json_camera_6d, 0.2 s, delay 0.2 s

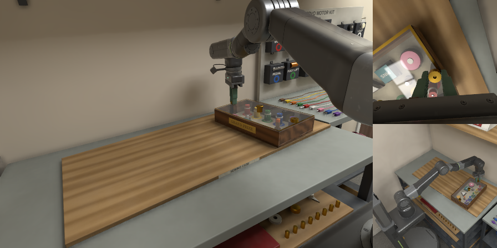R 214 -107 976, 8 92 38, -8 -37 93, 24. Base. Camera 381, -9 -92 -38
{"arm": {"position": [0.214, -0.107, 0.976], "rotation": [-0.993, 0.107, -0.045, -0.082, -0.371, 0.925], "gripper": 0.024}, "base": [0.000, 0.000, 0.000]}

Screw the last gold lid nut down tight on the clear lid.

{"arm": {"position": [0.214, -0.106, 0.977], "rotation": [-0.719, -0.202, 0.665, 0.689, -0.326, 0.647], "gripper": 0.018}, "base": [0.000, 0.000, 0.000]}
